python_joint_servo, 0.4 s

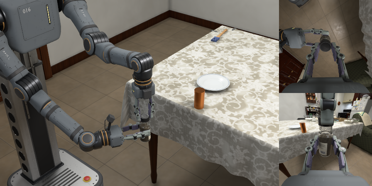R joints 29 -9 35 100 -54 59, 638 72 112, 52 85 0, 85 -52 0, 41. L joints 54 -15 47 -9 -102 162, 641 76 184, 0 0 -100, 47 88 0, 37. Torso joints 756. Camera 1486 -843 1088, -58 61 -54, 74 67 -4
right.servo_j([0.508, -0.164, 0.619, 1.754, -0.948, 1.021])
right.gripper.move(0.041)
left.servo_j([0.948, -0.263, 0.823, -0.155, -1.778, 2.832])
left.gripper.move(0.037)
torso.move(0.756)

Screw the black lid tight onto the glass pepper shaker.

right.servo_j([0.505, -0.165, 0.628, 1.752, -0.950, 1.024])
right.gripper.move(0.032)
left.servo_j([0.947, -0.262, 0.828, -0.157, -1.777, 2.832])
left.gripper.move(0.028)
